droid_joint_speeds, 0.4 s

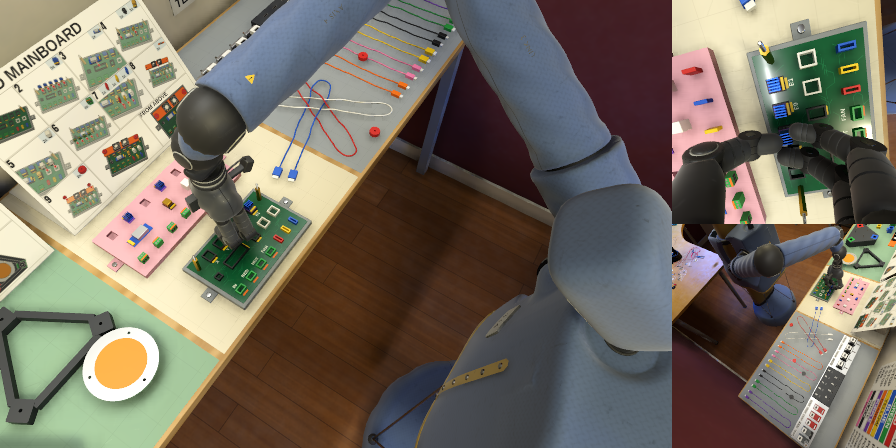R joints 128 14 -113 109 -69 28 17, 672 45 774, 4 -4 -100, -97 25 -5, 0, tips 0 -13 159, 15 15 161, -15 3 157. Torso joints 320. Base. Camera 233 352 1618, 27 -44 -85, -83 -56 3

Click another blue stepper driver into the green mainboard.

[-0.03, 0.00, -0.01, 0.01, 0.01, -0.03, 0.01, 1.00, 0.000, 0.000, 0.000, 0.000, -0.002, -0.002, 0.000, 0.000, 0.000, 0.000, 0.000, 0.000, 0.000]
